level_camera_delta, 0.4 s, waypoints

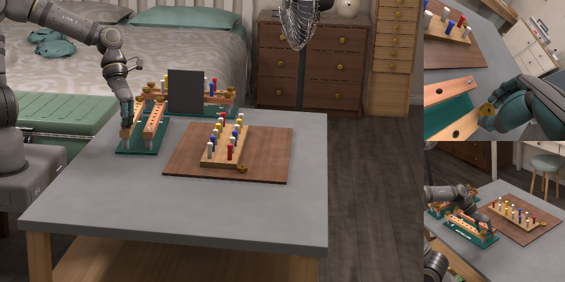R -209 578 1723, 0 100 1, 34 1 -94, 26, tips 14 19 105, 17 58 105, 3 57 106. Base. Camera 662, 1 34 94, 100 -2 0

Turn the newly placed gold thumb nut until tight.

R499502503500381500502t498500499i500501500m500503500 B500500500
